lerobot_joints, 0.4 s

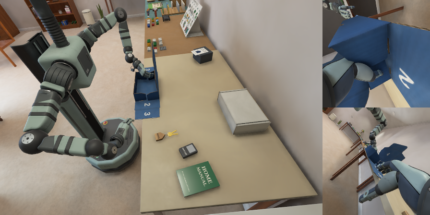R joints 144 107 25 98 55 -52 -155, 336 -335 789, 17 53 -83, 26 79 56, 81, tips 13 -10 103, 17 89 104, 4 89 105, -11 90 102. L joints 116 26 9 127 -45 36 -153, 483 105 810, 83 4 -56, -4 100 2, 0, tips 14 -35 104, 18 -45 105, 4 -43 104, -10 -42 100. Torso joints 638. Base. Camera 549 -844 1462, -2 69 -72, 99 -7 -9
{"right_j1.pos": 143.7, "right_j2.pos": 107.3, "right_j3.pos": 24.6, "right_j4.pos": 98.0, "right_j5.pos": 54.7, "right_j6.pos": -52.1, "right_j7.pos": -155.1, "right_grip.pos": 100, "right_thumb_x.pos": 12.7, "right_thumb_y.pos": -10.0, "right_thumb_z.pos": 103.4, "right_index_x.pos": 17.5, "right_index_y.pos": 88.9, "right_index_z.pos": 104.2, "right_middle_x.pos": 3.7, "right_middle_y.pos": 89.4, "right_middle_z.pos": 104.9, "right_ring_x.pos": -10.8, "right_ring_y.pos": 90.5, "right_ring_z.pos": 101.8, "left_j1.pos": 115.9, "left_j2.pos": 26.0, "left_j3.pos": 9.3, "left_j4.pos": 126.9, "left_j5.pos": -44.6, "left_j6.pos": 35.8, "left_j7.pos": -153.1, "left_grip.pos": 0, "left_thumb_x.pos": 13.7, "left_thumb_y.pos": -35.2, "left_thumb_z.pos": 103.6, "left_index_x.pos": 17.7, "left_index_y.pos": -45.2, "left_index_z.pos": 105.4, "left_middle_x.pos": 4.0, "left_middle_y.pos": -43.1, "left_middle_z.pos": 104.5, "left_ring_x.pos": -9.7, "left_ring_y.pos": -42.1, "left_ring_z.pos": 100.5, "t1.pos": 638.1, "forward.pos": 0.0, "left.pos": 0.0, "turn_left.pos": 0.0}

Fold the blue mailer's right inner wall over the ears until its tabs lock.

{"right_j1.pos": 154.0, "right_j2.pos": 113.4, "right_j3.pos": -0.3, "right_j4.pos": 90.8, "right_j5.pos": 35.5, "right_j6.pos": -57.0, "right_j7.pos": -154.6, "right_grip.pos": 100, "right_thumb_x.pos": 12.7, "right_thumb_y.pos": -9.7, "right_thumb_z.pos": 103.5, "right_index_x.pos": 17.4, "right_index_y.pos": 88.9, "right_index_z.pos": 104.2, "right_middle_x.pos": 3.6, "right_middle_y.pos": 90.0, "right_middle_z.pos": 105.1, "right_ring_x.pos": -10.9, "right_ring_y.pos": 91.1, "right_ring_z.pos": 101.9, "left_j1.pos": 114.2, "left_j2.pos": 26.1, "left_j3.pos": 9.5, "left_j4.pos": 125.5, "left_j5.pos": -45.7, "left_j6.pos": 35.7, "left_j7.pos": -154.7, "left_grip.pos": 0, "left_thumb_x.pos": 18.0, "left_thumb_y.pos": -66.1, "left_thumb_z.pos": 85.6, "left_index_x.pos": 15.9, "left_index_y.pos": -24.0, "left_index_z.pos": 94.1, "left_middle_x.pos": 4.6, "left_middle_y.pos": -32.2, "left_middle_z.pos": 97.5, "left_ring_x.pos": -9.4, "left_ring_y.pos": -40.0, "left_ring_z.pos": 99.4, "t1.pos": 637.7, "forward.pos": 0.0, "left.pos": 0.0, "turn_left.pos": 0.0}
